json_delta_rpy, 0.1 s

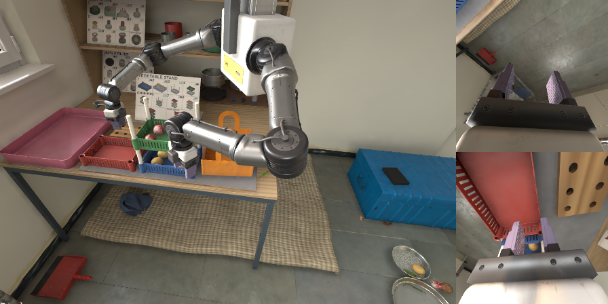R 610 -206 171, 0 0 -100, -49 -87 0, 32. L 395 310 259, 0 0 -100, -34 94 0, 61. Base. Camera 496 896 813, -32 -70 -63, -92 38 4

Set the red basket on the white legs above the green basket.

{"right": {"position": {"x": 1.9, "y": -6.6, "z": -8.7}}}
